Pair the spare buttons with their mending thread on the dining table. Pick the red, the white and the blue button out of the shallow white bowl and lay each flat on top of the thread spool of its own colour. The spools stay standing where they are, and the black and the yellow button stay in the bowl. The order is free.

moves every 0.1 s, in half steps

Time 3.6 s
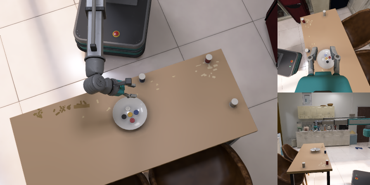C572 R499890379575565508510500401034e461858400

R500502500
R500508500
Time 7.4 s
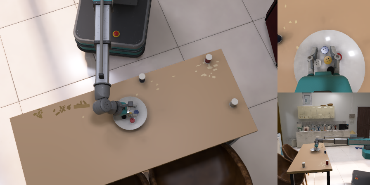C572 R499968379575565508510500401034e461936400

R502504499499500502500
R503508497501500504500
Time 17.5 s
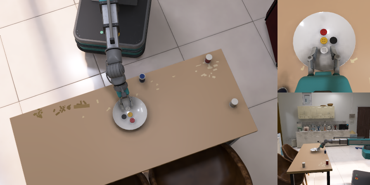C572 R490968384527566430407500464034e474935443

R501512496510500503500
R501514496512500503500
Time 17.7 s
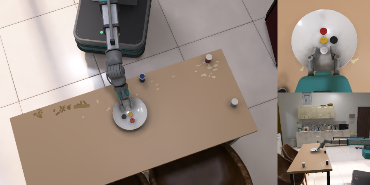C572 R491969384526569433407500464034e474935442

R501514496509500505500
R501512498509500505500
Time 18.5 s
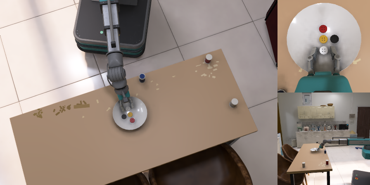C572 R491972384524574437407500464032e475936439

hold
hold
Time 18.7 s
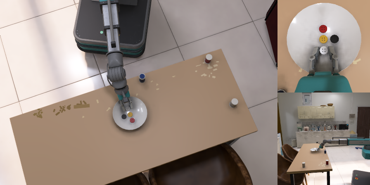C572 R491972384524574437407500464025e475936439

hold
R500500500500500500494
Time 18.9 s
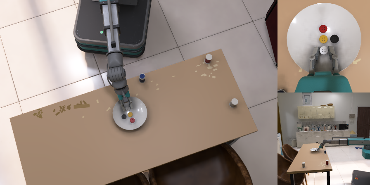C572 R491972384524574437407500464024e475936439

hold
hold
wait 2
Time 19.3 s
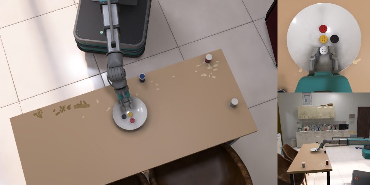C572 R491972384524574437407500464024e475936439

R500494500e501494498
R500482500e501480498
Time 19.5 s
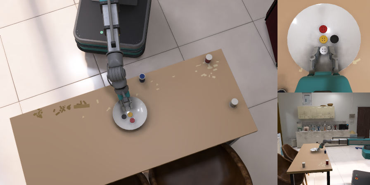C572 R491971384524574437407500464024e475935439

R500464500e500468500
R500452500e500458500
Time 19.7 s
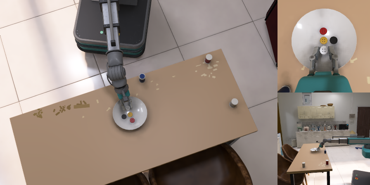C572 R491967383524574437407500464024e475932439

R500450500e500454500
R500458500e501456498
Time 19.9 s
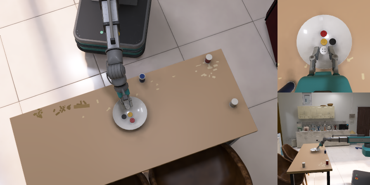C572 R491961383524574437407500464024e475927439

R500472500e501470498
hold
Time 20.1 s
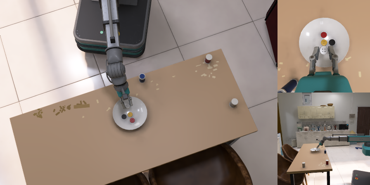C572 R491959384524574437407500464024e475923439

hold
hold
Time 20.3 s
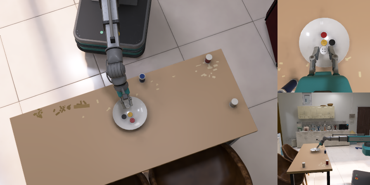C572 R491959383524574437407500464024e475923439

hold
R506496502498500499500
R514492502494498498500
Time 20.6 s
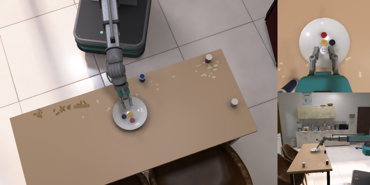C572 R491959384525573437407500464024e475923439

R530484503489496495500
R548476506483492493500
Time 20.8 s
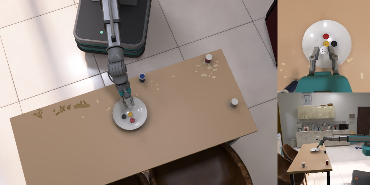C572 R494958384527571434407500462024e477923440

R575476507483488493500
R593480508487486494500
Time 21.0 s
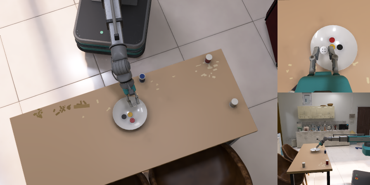C572 R501955385531565431409500459024e481923443

R606488508493484496500
R608494508497484497500
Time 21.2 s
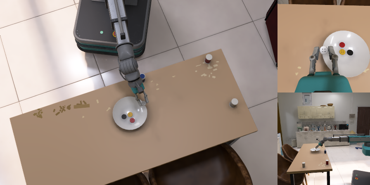C572 R513954386536563431411500454024e489923444

R610498507498484499500
R612498508500484500500
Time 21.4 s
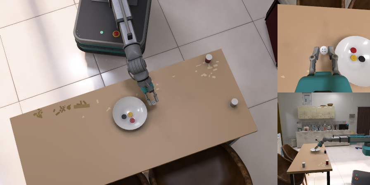C572 R525954387540562433414500448024e498923443

R612500508500484500500
R610500509500484500500
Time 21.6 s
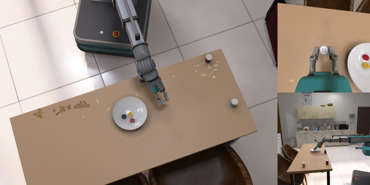C572 R537954388544562435417499444024e507923442

R608498508501484498500
R610498509501484498500
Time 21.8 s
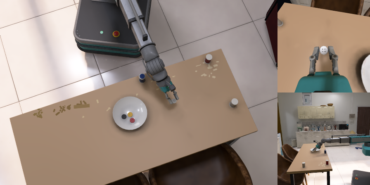C572 R549953389548562438421500439024e516923442

R610500507500484500500
R610500507500484500500
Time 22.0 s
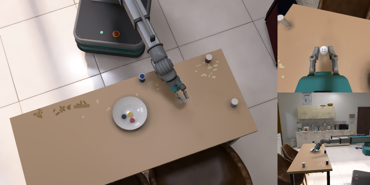C572 R561954390551562441425500434024e525923441

R610498507500486500500
R610498507500486500500
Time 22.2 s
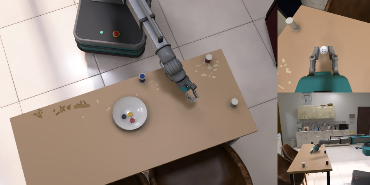C572 R573954391554562444428500430024e535923440

R610498509500486500500
R608500508501486498500
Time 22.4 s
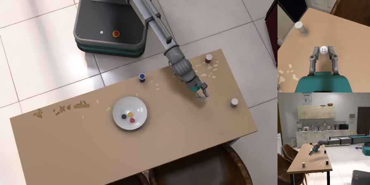C572 R586954392557562446432499427024e544923439

R606498508501488498500
R602498507500488500500
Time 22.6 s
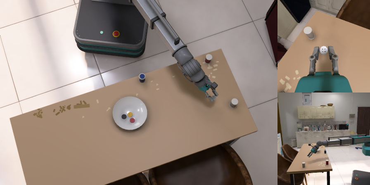C572 R597953393560562449435500424024e554923438

R588500507500490500500
R567500505500492500500
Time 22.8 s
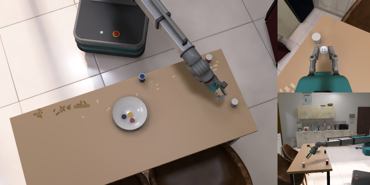C572 R605954393561562451438500422024e562923437

R545498503500494500500
R529498502
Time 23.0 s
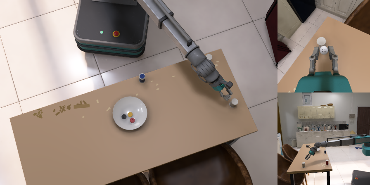C572 R612954394562562453440500420024e567923436

R512498501
hold
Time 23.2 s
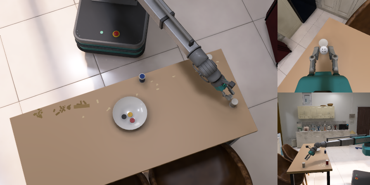C572 R614954394563562453441500420024e568923436

hold
R506502495502500501500
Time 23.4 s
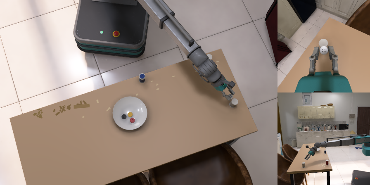C572 R614954394563562453441500420024e568923436

R513504491503500503500
R523510486506500508500
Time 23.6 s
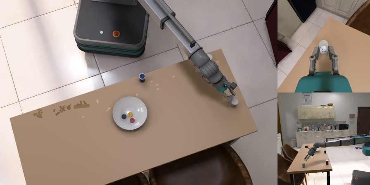C572 R616954393562564454441500420024e570923435

R528514481507500510500
R524516482507500510500
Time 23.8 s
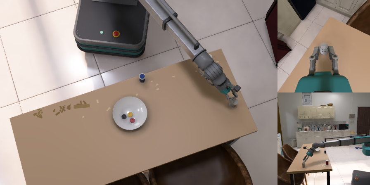C572 R620956391559568456441500420024e574923432

R516516488507500510500
R508514494506500508500
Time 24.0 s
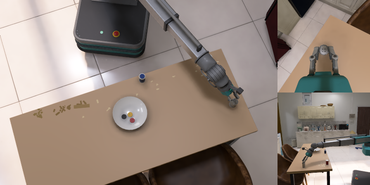C572 R621957390556571458441500420024e577923429

R505512497505500506500
R500506500505500506500
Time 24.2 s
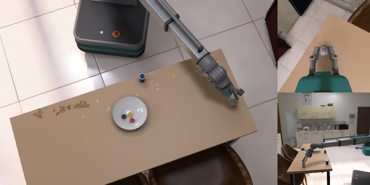C572 R621959389555573459441500420024e578923428

R499502502503500503510
R499502502500500500509
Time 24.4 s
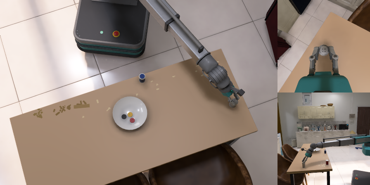C572 R621959389554574460440500420027e579923428

R502502501
R500500500500500500500
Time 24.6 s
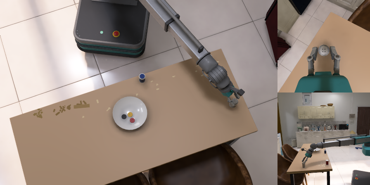C572 R621959389554573460440500420033e579923428

R500498500
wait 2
R500496500499500498500
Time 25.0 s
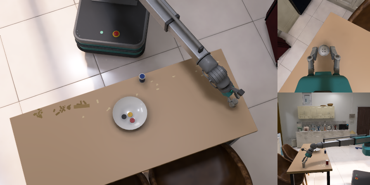C572 R621959389555573460440500420033e579923428

R496490499497500495500
R482484499492500491500
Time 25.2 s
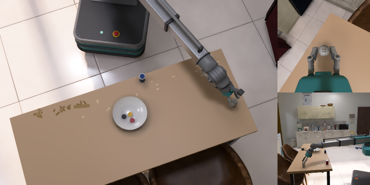C572 R621958389556572459440500420033e578923428

R466478496489502488500
R440480493491506487500
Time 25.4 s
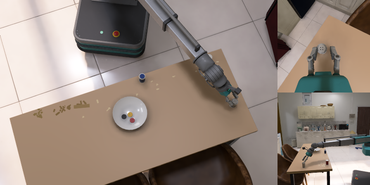C572 R618956389559568456440500420033e573923430

R416486488493510490500
R400492486495512494500
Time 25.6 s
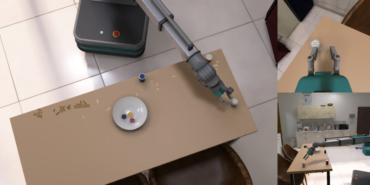C572 R609955388560564452437500422033e565923431

R396496485498512499500
R396498485500512500500
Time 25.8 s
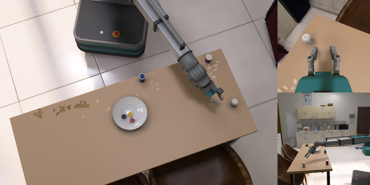C572 R597954386558564449434500425033e555923431

R394500486500512500500
R394502486500514500500
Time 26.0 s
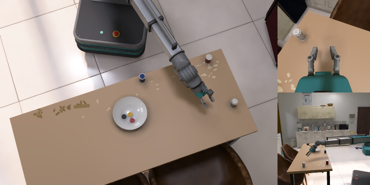C572 R586954384556564447431500428033e546923431

R396500485500514500500
R396500485500514500500
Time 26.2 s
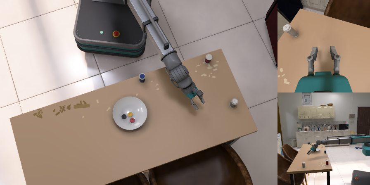C572 R577954383554563444428500431033e536923432

R394500484499514502500
R394500484499514502500
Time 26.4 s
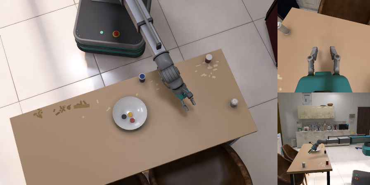C572 R563954380550563441424500436033e528923432

R396500485502514501500
R396500485502514501500
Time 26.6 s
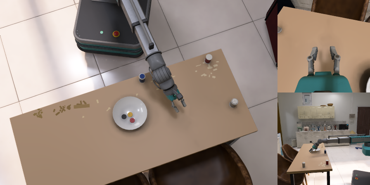C572 R551954379547564439420500440033e519923431

R394500484501514502500
R394500484501514502500
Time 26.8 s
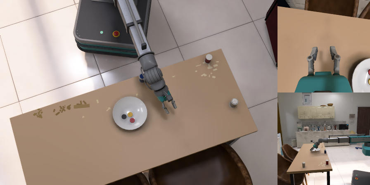C572 R540954377543564437417500444033e510923431

R396500485500514500500
R396502486500516500500
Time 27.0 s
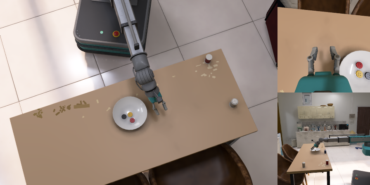C572 R528954375540564435415500448033e501923430

R396502486500516500500
R398502485501514502500
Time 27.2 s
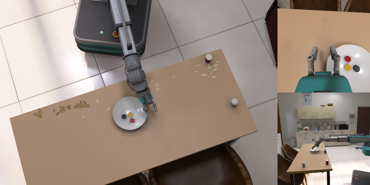C572 R517955373536564433412501453033e493923430

R404500485501514502500
R420500487500512500500
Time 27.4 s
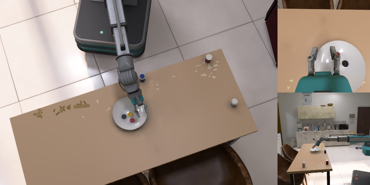C572 R506955371532565431409500458033e486923429

R436500490500510500500
R456500494
